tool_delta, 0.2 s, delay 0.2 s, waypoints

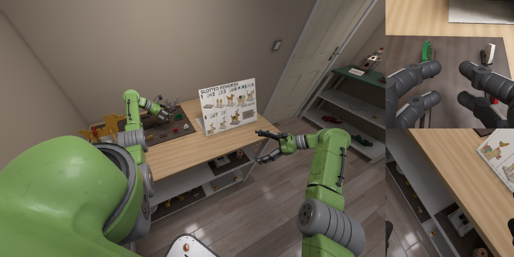R 329 537 407, -70 62 34, 19 -30 94, 126, tips 18 -74 147, 18 74 147, -18 74 147, -18 -74 147. L -154 571 692, 67 69 29, 39 1 -92, 17, tips 19 16 146, 18 -17 147, -18 -17 146, -18 17 146. Base. Head 33 45. Camera 678, 0 71 70, 100 0 0

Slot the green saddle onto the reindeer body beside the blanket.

R500498499 L499502499501500499501t500500500i500500500m500500500r500500500 B508501500
